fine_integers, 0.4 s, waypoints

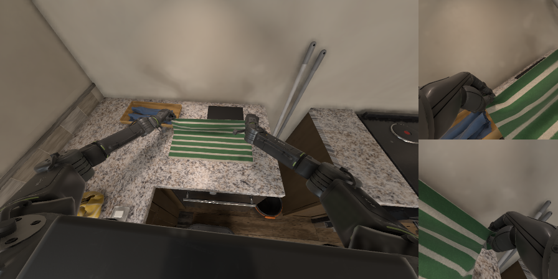R 674 -149 1023, 46 -4 -89, 88 -9 46, 0, tips 9 47 99, 19 41 103, 3 51 106, -10 41 102, -23 43 92. L 659 266 1029, 43 -30 -85, -87 9 -48, 0, tips 14 -45 101, 20 -48 107, 3 -45 105, -10 -39 102, -23 -41 92. Base. Head 6 54. Camera 127 8 1605, 58 6 -81, 10 -100 0
67382,-14918,102263,20446,18420,4539,0,858,4737,9856,1887,4082,10349,326,5087,10630,-1017,4125,10192,-2335,4271,9220,65940,26605,102908,-18635,22075,-7913,0,1439,-4519,10071,1979,-4809,10653,336,-4470,10506,-1036,-3913,10235,-2309,-4075,9178,0,0,0,998,9484

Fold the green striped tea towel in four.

67431,-14962,102155,20432,18391,4651,0,1659,6603,8579,1582,2734,9621,410,3805,10017,-1017,4121,10192,-2320,4355,9220,66047,26667,102893,-18622,22053,-8000,0,1709,-6654,8547,1576,-2624,9563,355,-3563,10070,-1037,-3908,10236,-2301,-4072,9178,89,14,-1,967,9481
